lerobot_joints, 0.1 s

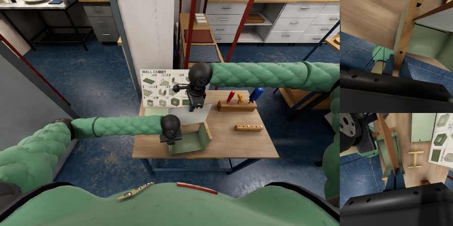R joints 77 46 -91 134 76 -87 -12, 527 -107 338, 0 3 -100, 99 16 1, 2. L joints 44 32 -85 129 47 -98 101, 424 -5 154, 0 0 -100, 15 -99 0, 16. Torso joints 890. Base. Head 0 54. Camera 136 -2 859, 57 0 -82, 0 -100 0
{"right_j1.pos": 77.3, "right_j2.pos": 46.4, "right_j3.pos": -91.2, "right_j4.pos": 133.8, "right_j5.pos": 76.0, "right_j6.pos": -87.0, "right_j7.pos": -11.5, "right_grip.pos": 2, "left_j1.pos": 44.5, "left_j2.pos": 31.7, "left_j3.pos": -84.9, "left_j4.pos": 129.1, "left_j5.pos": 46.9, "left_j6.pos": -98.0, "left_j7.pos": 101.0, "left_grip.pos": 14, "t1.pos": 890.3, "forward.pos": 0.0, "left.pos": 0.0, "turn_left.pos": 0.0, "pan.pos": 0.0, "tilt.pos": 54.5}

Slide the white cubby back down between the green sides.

{"right_j1.pos": 77.4, "right_j2.pos": 46.7, "right_j3.pos": -90.8, "right_j4.pos": 133.6, "right_j5.pos": 76.5, "right_j6.pos": -86.6, "right_j7.pos": -12.1, "right_grip.pos": 0, "left_j1.pos": 44.2, "left_j2.pos": 32.0, "left_j3.pos": -84.8, "left_j4.pos": 129.3, "left_j5.pos": 46.7, "left_j6.pos": -97.1, "left_j7.pos": 100.7, "left_grip.pos": 0, "t1.pos": 890.2, "forward.pos": 0.1, "left.pos": 0.0, "turn_left.pos": 0.0, "pan.pos": 0.0, "tilt.pos": 54.4}
